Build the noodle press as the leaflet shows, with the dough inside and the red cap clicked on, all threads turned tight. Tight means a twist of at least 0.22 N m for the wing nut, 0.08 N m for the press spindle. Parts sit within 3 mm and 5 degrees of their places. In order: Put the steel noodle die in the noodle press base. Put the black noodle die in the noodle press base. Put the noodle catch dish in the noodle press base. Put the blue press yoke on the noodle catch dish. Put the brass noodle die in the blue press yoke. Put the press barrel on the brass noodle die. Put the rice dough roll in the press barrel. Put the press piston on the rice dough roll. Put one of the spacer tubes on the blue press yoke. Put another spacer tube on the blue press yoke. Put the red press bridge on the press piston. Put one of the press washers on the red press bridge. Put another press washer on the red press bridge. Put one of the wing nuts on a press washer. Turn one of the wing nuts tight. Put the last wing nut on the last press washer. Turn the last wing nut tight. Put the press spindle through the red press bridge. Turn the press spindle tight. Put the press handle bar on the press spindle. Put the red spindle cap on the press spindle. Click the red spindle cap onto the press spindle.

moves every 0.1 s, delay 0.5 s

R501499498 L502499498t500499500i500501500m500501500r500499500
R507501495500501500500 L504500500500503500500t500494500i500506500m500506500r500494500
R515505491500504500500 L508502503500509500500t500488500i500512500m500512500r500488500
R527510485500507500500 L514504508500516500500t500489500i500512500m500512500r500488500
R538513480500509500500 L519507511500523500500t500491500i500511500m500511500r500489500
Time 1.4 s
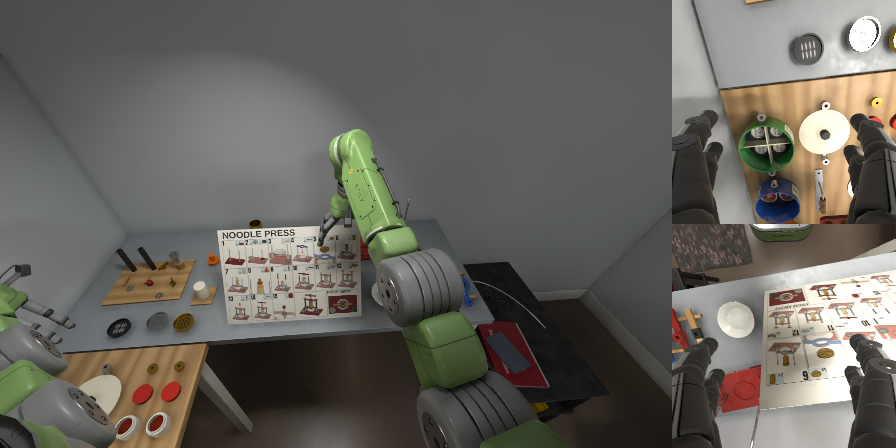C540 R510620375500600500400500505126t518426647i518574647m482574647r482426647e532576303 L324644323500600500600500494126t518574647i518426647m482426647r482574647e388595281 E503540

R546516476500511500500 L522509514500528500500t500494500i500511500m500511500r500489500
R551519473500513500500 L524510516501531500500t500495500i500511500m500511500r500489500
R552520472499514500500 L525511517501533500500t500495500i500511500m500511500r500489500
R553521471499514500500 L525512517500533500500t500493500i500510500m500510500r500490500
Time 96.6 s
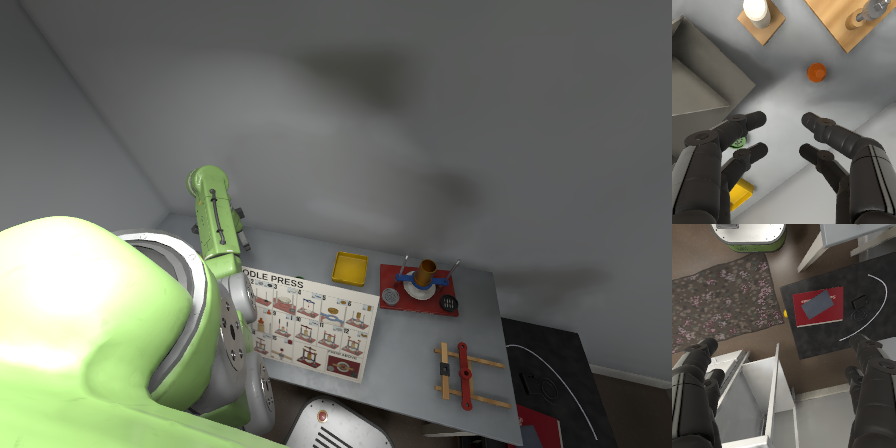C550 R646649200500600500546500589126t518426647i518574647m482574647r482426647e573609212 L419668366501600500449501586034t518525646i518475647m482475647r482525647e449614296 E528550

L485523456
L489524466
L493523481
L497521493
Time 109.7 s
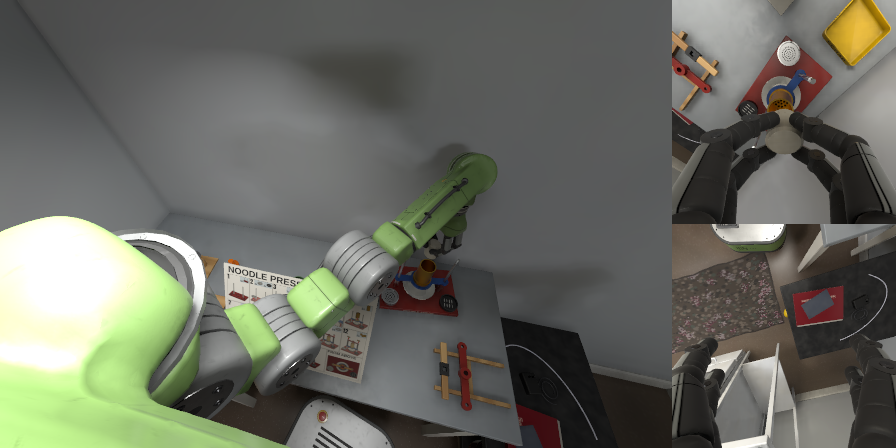C550 R645650200500600500546500589126t518426647i518574647m482574647r482426647e571609212 L572649351499600499451500587009t519512646i518488646m482485646r482515646e512593302 E528550

hold
hold
hold
hold
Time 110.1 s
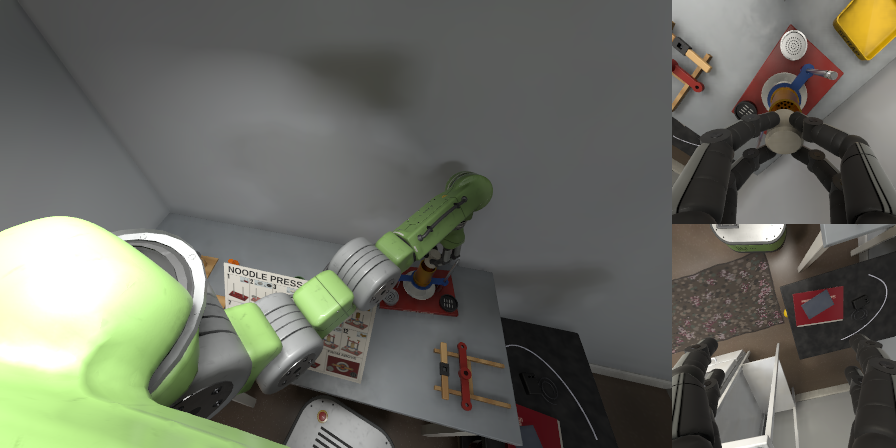C550 R645650200500600500546500589126t518426647i518574647m482574647r482426647e572609212 L573658351500600500451500587009t519512646i518488646m482485646r482515646e513597302 E528550

L497499500
hold
hold
L498498499
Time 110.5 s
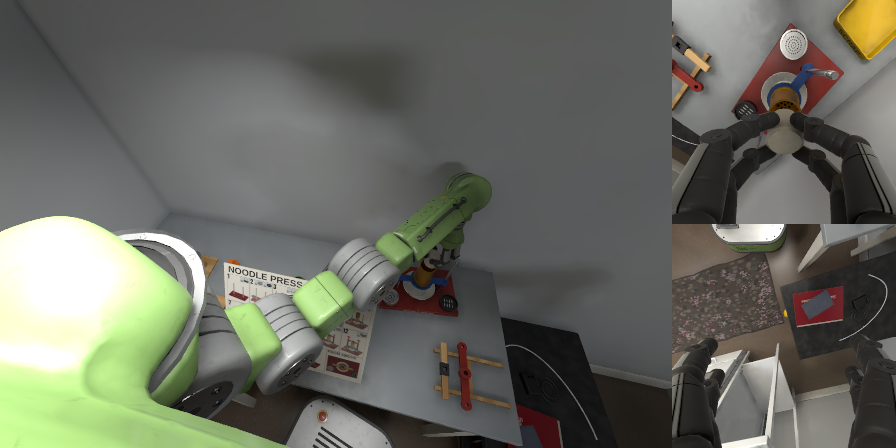C550 R645650200500600500546500589126t518426647i518574647m482574647r482426647e572609212 L573658351500600500451500587009t519513646i518488646m482485646r482516646e512598302 E528550

hold
hold
L498502499
L498504499
L498505499
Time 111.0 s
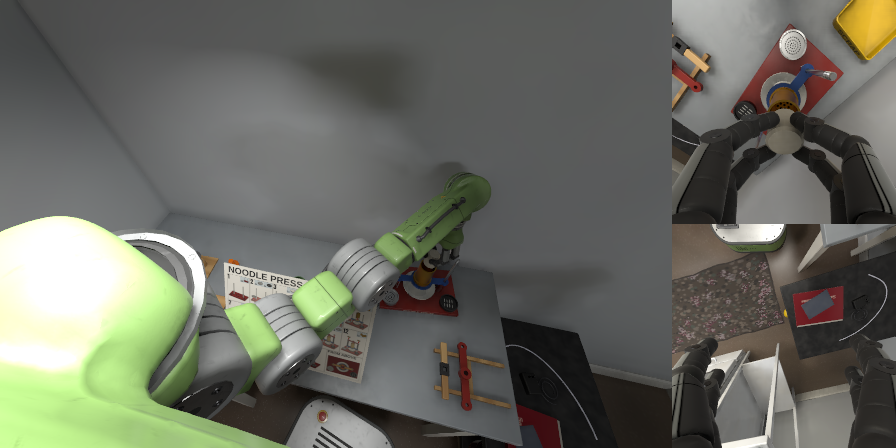C550 R645650200500600500546500589126t518426647i518574647m482574647r482426647e572609212 L573658351500600500451500587010t519513646i518488646m482485646r482516646e512598302 E528550

L498505499t499498500i500503499r500496499
L499505499t499497499i500504498m500504498r500495498
L499505499i500505498m500505498
L499504499r500495498
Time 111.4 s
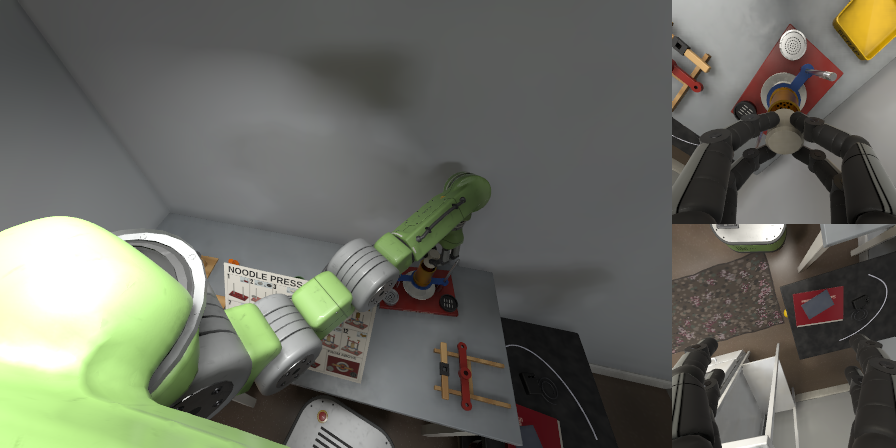C550 R645650200500600500546500589126t518426647i518574647m482574647r482426647e572609212 L572659351500600500451500587010t519513646i518488646m482485646r482516646e512598302 E528550

L498503499t500497499
hold
L498500500
hold
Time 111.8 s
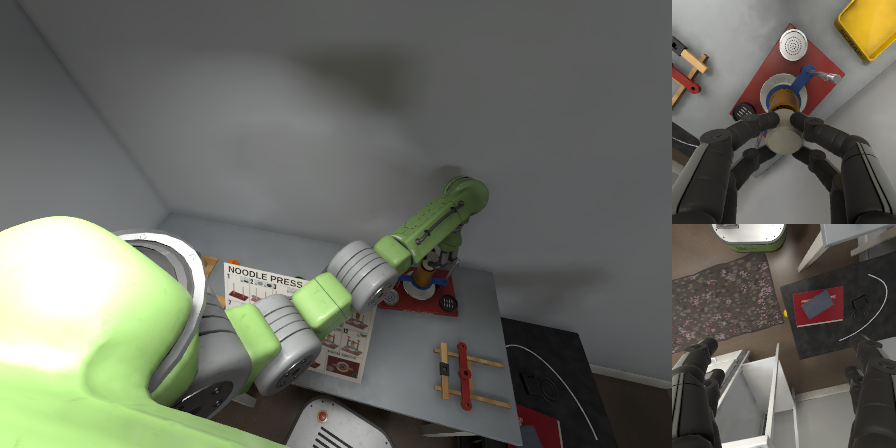C550 R645650200500600500546500589126t518426647i518574647m482574647r482426647e572609212 L573661351500600500451500587009t519513646i518488645m482485646r482516646e512599302 E528550

hold
L499502499
L499508499
L498512499
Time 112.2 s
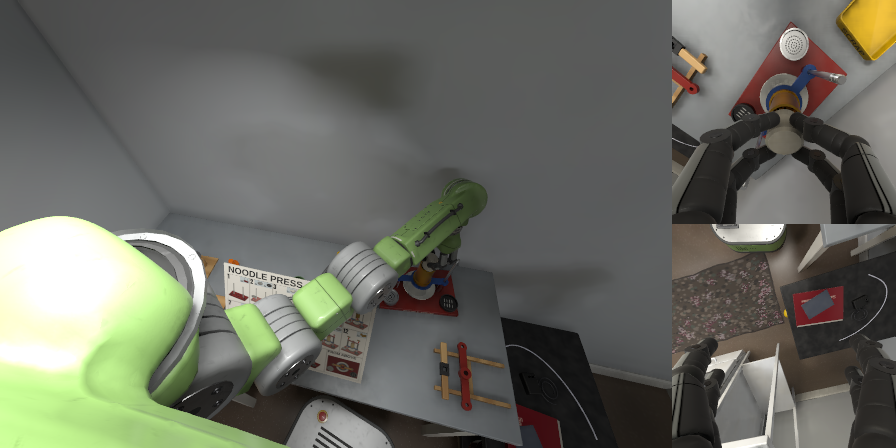C550 R645650200500600500546500589126t518426647i518574647m482574647r482426647e572609212 L573662351500600500451500587009t519512646i518488645m482486646r482515646e512600302 E528550

L498512500
L498511500
L499508500
L499505499
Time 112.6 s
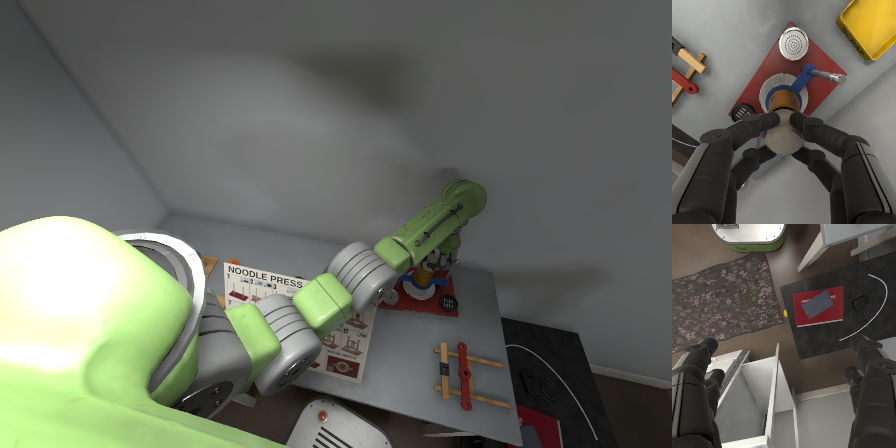C550 R645650200500600500546500589126t518426647i518574647m482574647r482426647e572609212 L573663351500600500451500587009t519512646i518488645m482486646r482515646e512600302 E528550

hold
hold
hold
Lt500497499i500504499
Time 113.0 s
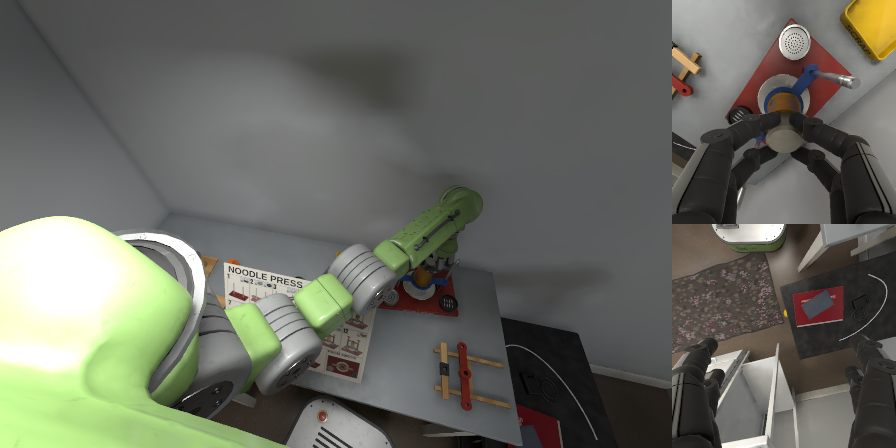C550 R645650200500600500546500589126t518426647i518574647m482574647r482426647e572609212 L572669351500600500451500587007t519512646i518489645m482487645r482515645e512602302 E528550

L498498499t500501500i500499500m500500499r500499500
Lt499509501i500491501m500493501r500506501
L499497500t499513501i500486501m500488501r500510501
L499491500t499512501i500486501m500488501r500511501
L497483500i500492501
